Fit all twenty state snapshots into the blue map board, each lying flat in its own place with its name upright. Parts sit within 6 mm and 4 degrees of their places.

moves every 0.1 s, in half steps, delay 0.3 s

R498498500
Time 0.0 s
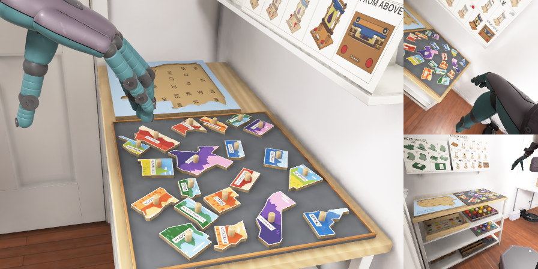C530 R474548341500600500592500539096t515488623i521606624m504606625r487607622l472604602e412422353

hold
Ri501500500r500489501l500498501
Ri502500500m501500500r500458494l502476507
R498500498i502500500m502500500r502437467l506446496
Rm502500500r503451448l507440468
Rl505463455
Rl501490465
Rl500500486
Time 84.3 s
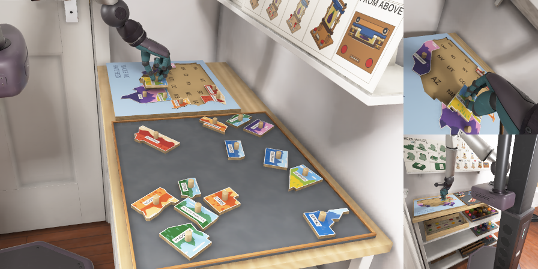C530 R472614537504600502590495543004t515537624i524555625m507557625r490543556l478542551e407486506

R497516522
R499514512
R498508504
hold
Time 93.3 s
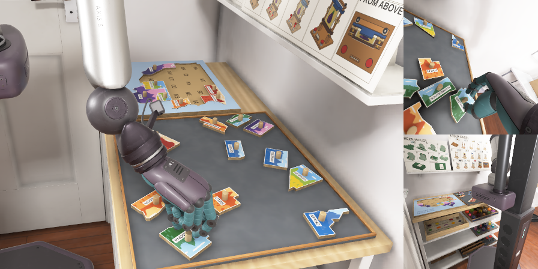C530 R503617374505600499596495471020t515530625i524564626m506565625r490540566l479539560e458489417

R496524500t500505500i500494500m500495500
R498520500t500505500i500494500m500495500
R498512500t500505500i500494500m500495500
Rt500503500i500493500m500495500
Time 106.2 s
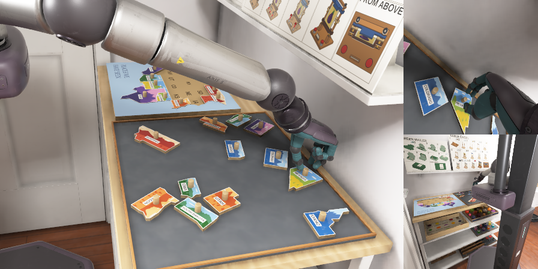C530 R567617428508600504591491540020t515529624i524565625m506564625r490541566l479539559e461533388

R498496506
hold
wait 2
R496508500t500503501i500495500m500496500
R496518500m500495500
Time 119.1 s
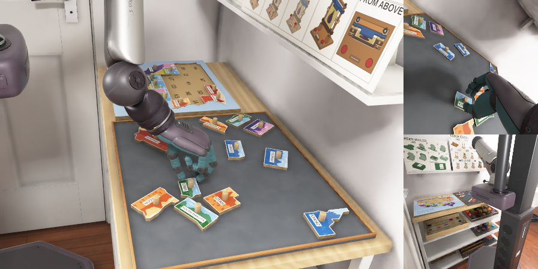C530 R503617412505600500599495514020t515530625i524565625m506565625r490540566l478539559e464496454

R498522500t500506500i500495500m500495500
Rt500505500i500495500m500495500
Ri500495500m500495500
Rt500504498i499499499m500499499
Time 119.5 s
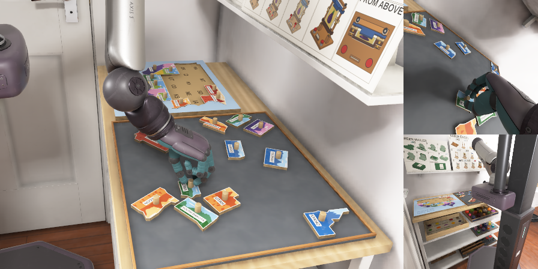C530 R503621412505600500599495514007t515537625i524559625m506559626r490540566l478539559e466499453

Rt501509497i499497499m500497498r500500498l500501498
Rt501512495i498496498m500496497r500500497l501500497
R500498500t501510496r500500497l501501497
R500488500t501510497i499494498m500495498r500500497l501501497
R500474500r500500497
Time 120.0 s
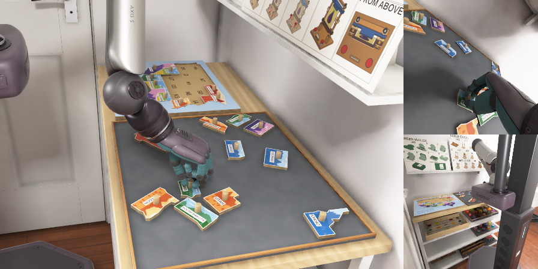C530 R503621412505600500599495514004t515538625i524558626m506557625r490540565l478539558e466499453

R498464504r500500497l500500498
R497460512i499495498r500500497l500500498
R497468528500498498500
R498476548r500501497l500501498e476478537
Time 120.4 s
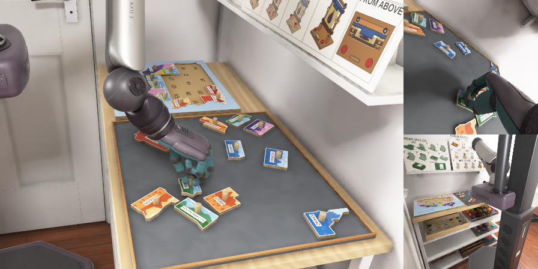C530 R503618412505600500599495514003t515539624i524557625m506557625r490540560l479540555e465496454

R500488576
R499494600500500498500
R498498618500500496500r499501499l500501499
R496498630502498494500
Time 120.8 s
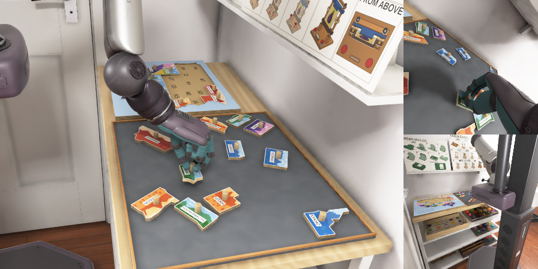C530 R503614419506600500599494515003t515539624i524557625m506557625r491541557l479541552e460491459

R499500634e448494591
R499500636500498496500r500502499e443498593
R499500636500500496500e437500593
R499498636500500494500
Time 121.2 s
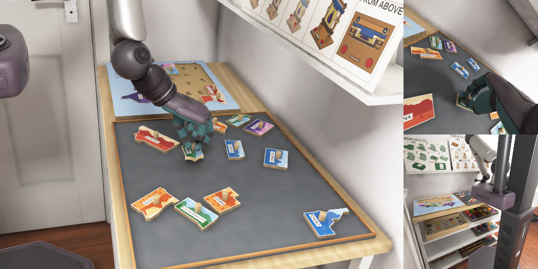C530 R503614438508600501598492515003t515539624i524557625m506557625r490542556l478542551e455489469

R499498636
R499500636500498496500
R499500638502498496500
R499500634502498494500
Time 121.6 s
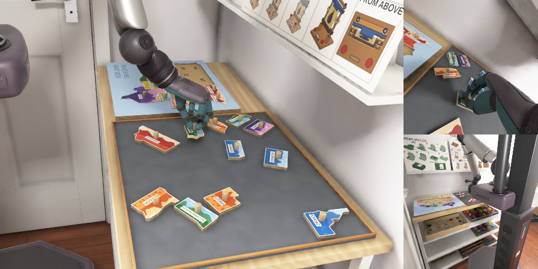C530 R503614466511599500598489516003t515539624i524557625m506557625r490543556l478542551e441489489

R498498628e425524570
R498498618500498496500
R499498608500498496500
R499498596
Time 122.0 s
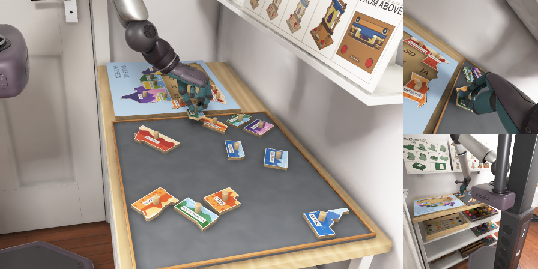C530 R503614490514599501598486517003t515539624i524557625m506557625r490543556l478542551e429492501

R500500584500500496500
R500502572
R499506560
R500508548500498498500
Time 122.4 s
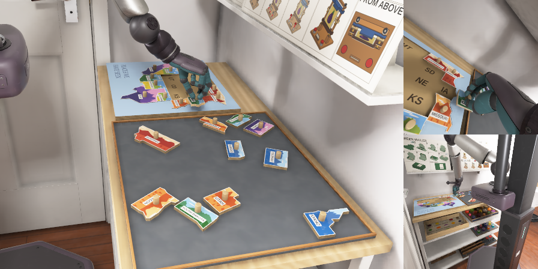C530 R504614508515599501597485517003t515539624i524557625m506557625r490543556l478542551e418496509

R500510534
R499512524
R499510512502500498500
R500508504
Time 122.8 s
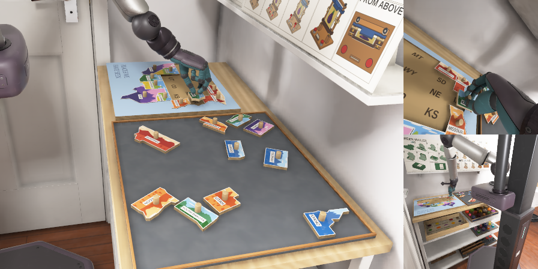C530 R504615517516599501597484518003t515539624i524557625m506557625r490543556l478542551e414500514

hold
hold
hold
hold
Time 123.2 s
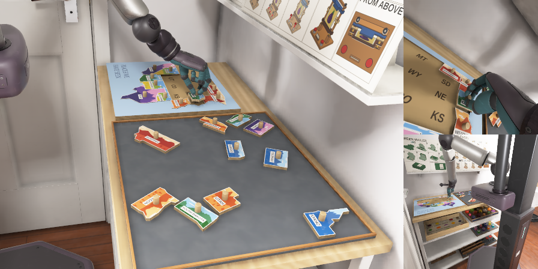C530 R504617519517598501597483518003t515539624i524557625m506557625r490543556l478542551e413503515

R498498498
R498500498500502500500
R498504498498504500500
R498508498498504498500
R498510498
R498510498
R498506498500500500500
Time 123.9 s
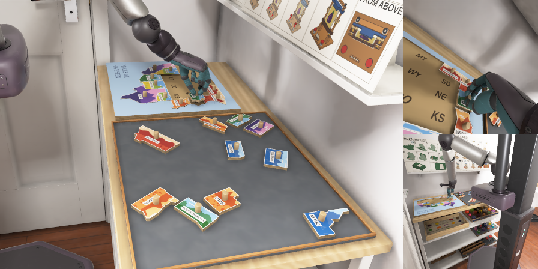C530 R504618519517599500597483517003t515539624i524557625m506557625r490543556l478542551e412504516

R496502498
hold
R498502498500500506500
R504508496499500518500
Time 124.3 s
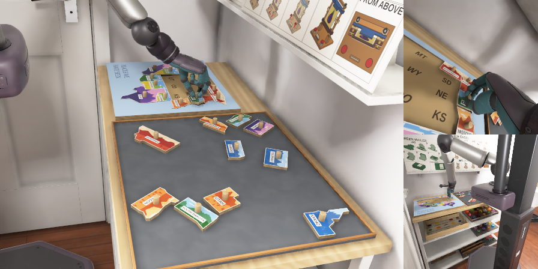C530 R503619519518598500597482516003t515539624i524557625m506557625r490543556l478542551e411506517

R508508496499500522500
R508506494501500518500
R506502496
R502500496500500504500
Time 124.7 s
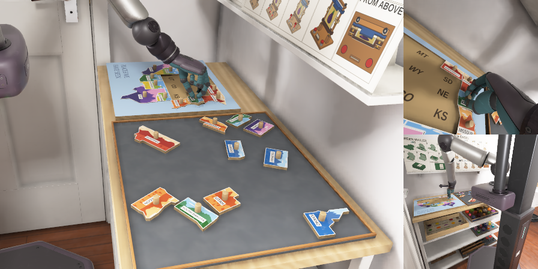C530 R503620519514599499598486516003t515539624i524558625m506557625r490543556l478542551e414504515

R500500498
hold
hold
Rt501505499i499497500m500497499
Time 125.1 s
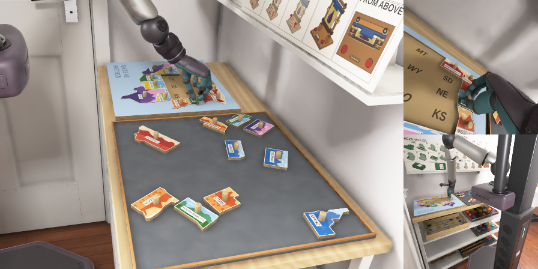C530 R504621519506600499598494516003t515539624i524558625m506557625r490543556l478542551e422500510

R500498498t500501500i500500501m500499500
Rt500498500i500502500m500502500
R498496498t500496500i500504499m500504500
R498490498t500491499i500508499m500508499r500499502l500499501
R500480496i499508500m500507500r500496503l500500503
R500474492t500495500i499502500m500503500r500499505l500499504
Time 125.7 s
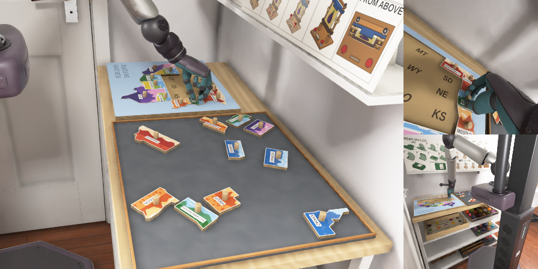C530 R504621519506600499598494516008t515537625i525560625m506559625r490543556l478542551e422500510

R497472486500502500500r500499503
R495476470r500501505l501498505
R492484452500504500500l501498503
R490492426500506500500r500501503l501499503
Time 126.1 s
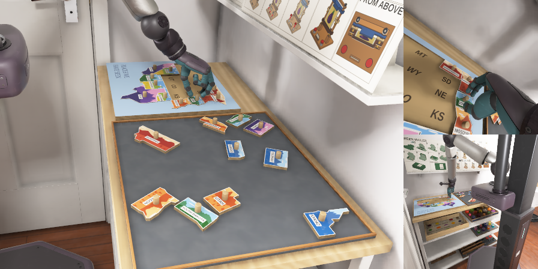C530 R504618518506600499598494516021t515529624i524566625m506565625r490541560l478541554e422498509

R487496407502508500500r500500502
R482498389502510500500l500500501
R482498379500510500500r500499501l500500501
R480498373500510500500r500499501e536482464
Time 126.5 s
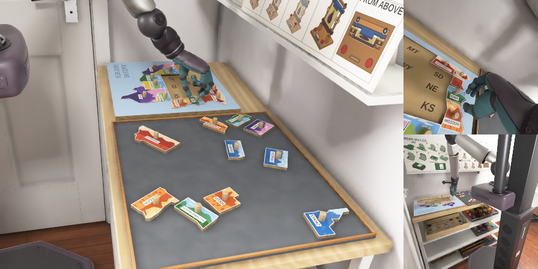C530 R503616507506600499599494513020t515529625i523564625m506565625r490541564l479539559e423493505

R482498371500512500500e540484460
R480500371500512502500e546486456
R482500371500512500500e550488451
R482498371502510500500e554492449
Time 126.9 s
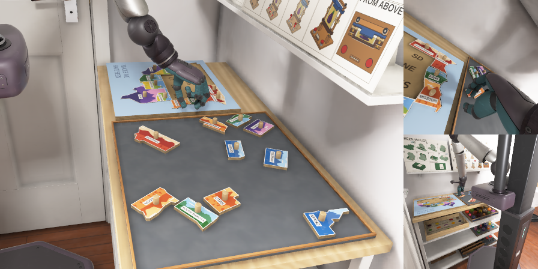C530 R499615486506600499600494507020t515529625i523564625m506565625r490540566l479539560e429489498

R480498371500510500500e555494445
R480498371500512500500e555496441
R480500373500512500500e557500435
R482500371502512500500e559504431
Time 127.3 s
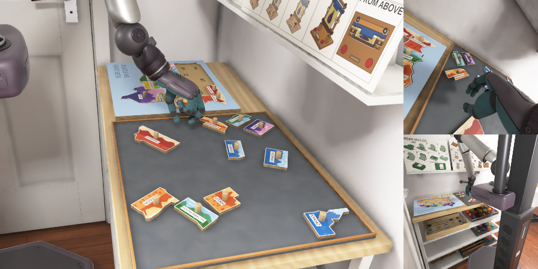C530 R496615463506600499600494500020t515529625i523564625m506565625r490540566l479539560e438487489

R482500371502510502500
R480500371500510502500
R480498373500510500500
R480498379500510500500
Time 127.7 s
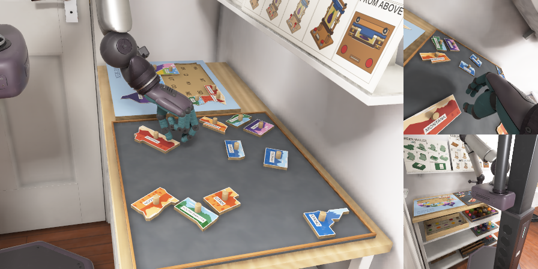C530 R493615441506600499600494493020t515529625i523564625m506565625r490540566l479539560e449487477

R482498387500510500500e540514428
R485500399500510500500
R485500409500508500500
R486500421500508500500
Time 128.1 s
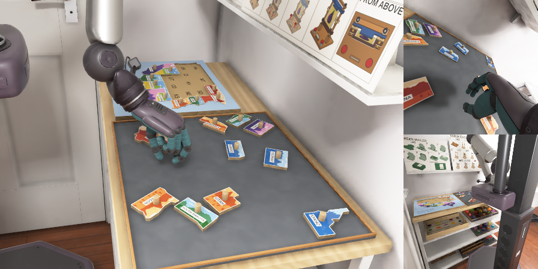C530 R490615420505600499599495487020t515529625i523564625m506565625r490540566l479539560e457489463

R488500428500506500500
R491504442500506500500
R494506452
R494508466
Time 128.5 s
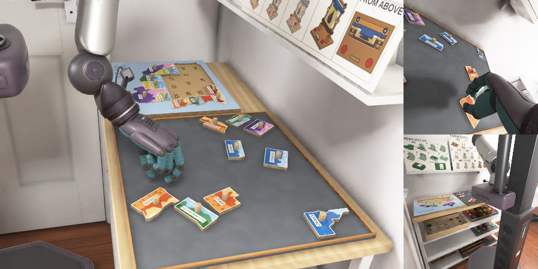C530 R487615405505600499598495482020t515529625i523564625m506565625r490540566l479539560e461491452

R493508474500502500500
R495506486
hold
hold
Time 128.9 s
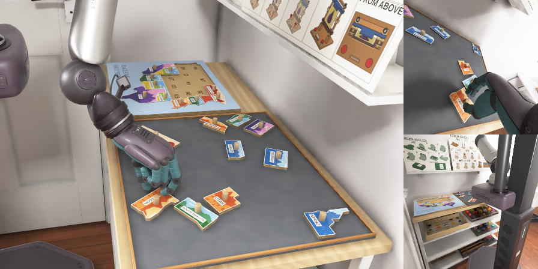C530 R487617398505600499598495480020t515529625i523564625m506565625r490540566l479539560e464493447

hold
R498510500t500506500i500496500m500495500
R498518500
R498524500t500506500i500496500m500495500
R498520500t500505500i500496500m500495500
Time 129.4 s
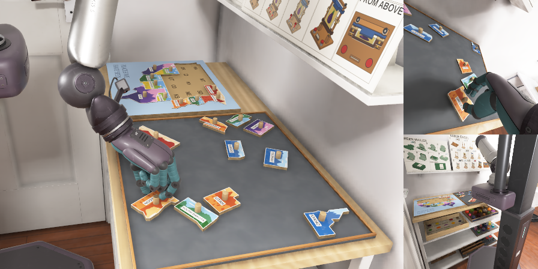C530 R486618397505600499598495480018t515530625i524563625m506563625r490540566l479539560e464494446

R498512500t500505500i500496500m500495500
Rt500505500i500496500m500495500
Rt500504498i500499499m500499499
Rt500508497i499498499m500498498r500500498l500500498
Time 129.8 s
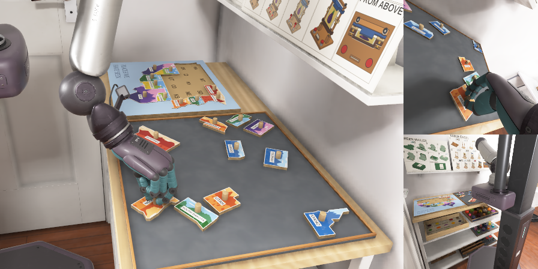C530 R486621397505600499598495480006t515537625i524559625m506557626r490540566l479539560e466498446

Rt501511495i499496498m499496497r500500497l501500497
R498498500t501509497r500500497
R498486500t501509497i499494498r500500497l501501497
R498474500r500500497e486478509
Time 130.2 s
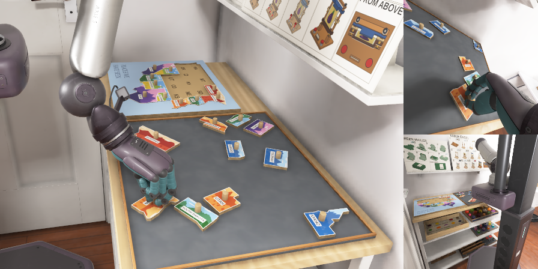C530 R486622397505600499598495480004t515538624i524559625m506557625r490540564l479539558e467498446

R498464504t500506498i499496499m500498499r500500497l500500498
R499462512500498500500r500500497l500500498
R499466528500496500500l500500498
R500476548500492500500r500501498l500501498
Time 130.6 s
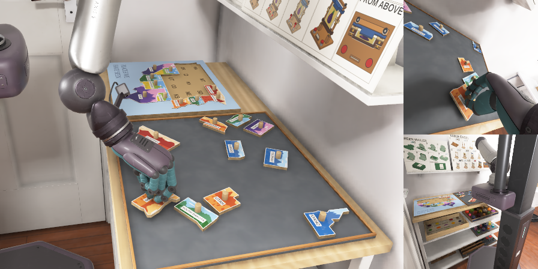C530 R486618397505600499598495480004t515539624i524558625m506556625r490540561l479540555e465495447

R500488576500488500500
R501494600500486500500
R502498618500484500500r499502499l500501500e468488582
R502500630500482500500e460488588
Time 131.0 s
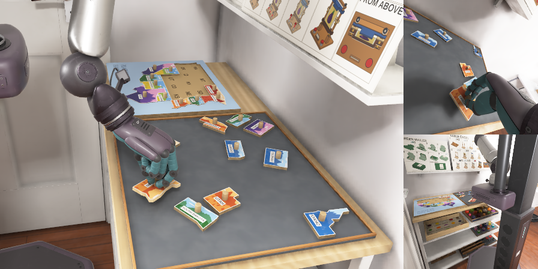C530 R487614405505600499599495484004t515538624i524559625m506556625r490541558l479540552e460489452

R501500636500480500500e456490588
R501500636500480500500e450488585
R501498636502480500500e446488579
R503498636502480500500
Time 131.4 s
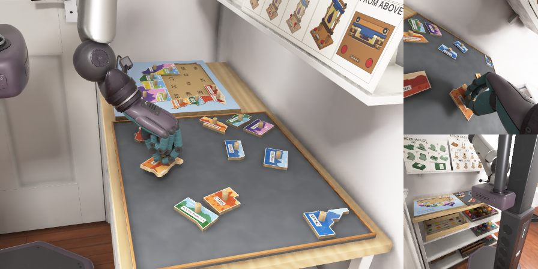C530 R488614427505600499600495494004t515538624i524559625m506556625r490543557l478541552e454486467

R503498636502480500500
R503500636500480500500
R503500636500480500500
R503500636500478500500
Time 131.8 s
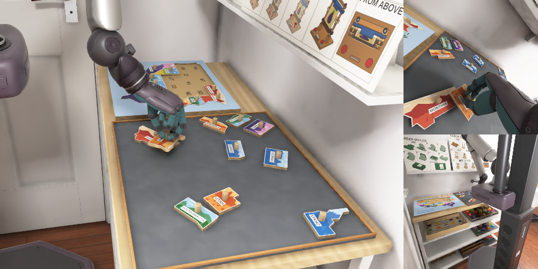C530 R488613451505600500600495507004t515538624i524559625m506556625r490543557l478541552e444484480

R503498636502480498500
R503498636502480498500e444504551
R503498636500480500500e446506547
R503498636500480500500i499495499m501498500
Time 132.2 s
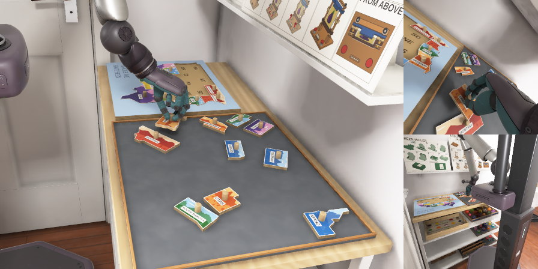C530 R489614475505600501598495519004t515538624i524559625m506556625r490543557l478541552e434483489

R503498634500480500500
R503498634502480500500
R503498634502480500500
R503498634500480500500
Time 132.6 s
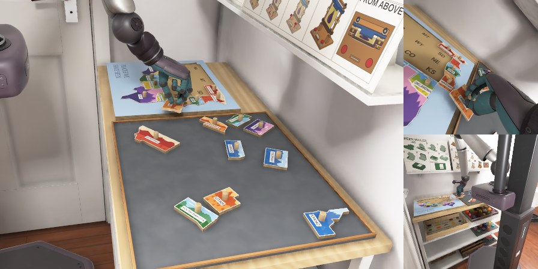C530 R489614497505600501596495529004t515538624i524558626m506556625r490543557l478541552e426484496

R503498634500480500500
R503498634500480500500t501507499i499495498l500500499
R505498634502480500500t502507498
R503498634502480498500
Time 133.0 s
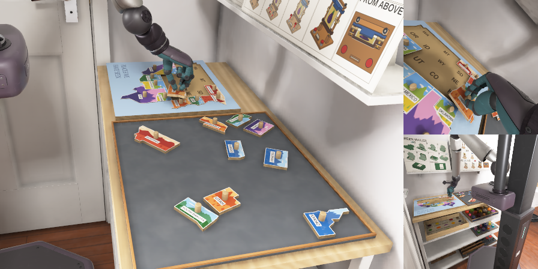C530 R490614524504600502591495542004t515538624i524558626m507556625r490543557l478541552e421487502

R503498636502480498500r500500499
R501498634500480500500
R504498626500480500500
R506496616502482500500t501508497i498494497m499497498
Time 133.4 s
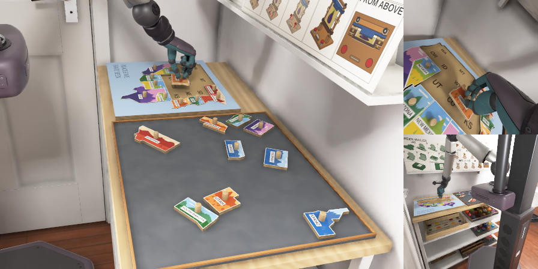C530 R491614545504600502586495551004t515538624i524558625m507556625r490543557l478541552e421491505

R503498606502484500500t501509497m499496498
R503498596502486500500t501507498i499494498m500497499r500501499
R500498584502488500500t501506499i499496499m500499500
R502500572502490500500r500500501
